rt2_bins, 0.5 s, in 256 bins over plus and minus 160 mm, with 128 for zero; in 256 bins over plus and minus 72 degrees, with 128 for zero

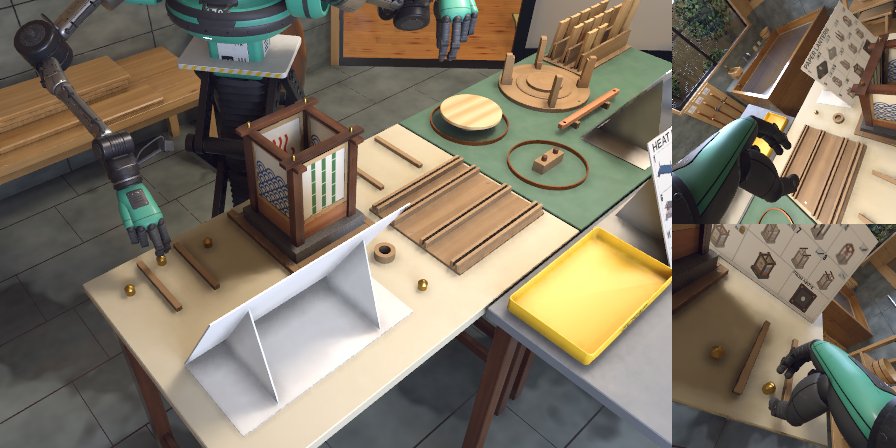R 528 -36 57, 0 -1 -100, 73 69 0, 36, tips 15 21 124, 24 72 125, 6 72 125, -10 40 66, -21 39 60. L 172 516 382, 0 0 -100, -96 -29 0, 36, tips 15 -21 124, 24 -72 125, 6 -72 126, -10 -40 66, -21 -39 60. Base. Camera 1399 505 980, -73 -13 -67, -18 98 1

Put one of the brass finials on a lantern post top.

0 128 128 106 128 128 128 160 128 128 128 128 128 128 128 128 128 128 128 128 128 128 128 128 128 128 128 128 128 158 128 128 128 128 128 128 128 128 128 128 128 128 128 128 128 128 128 128
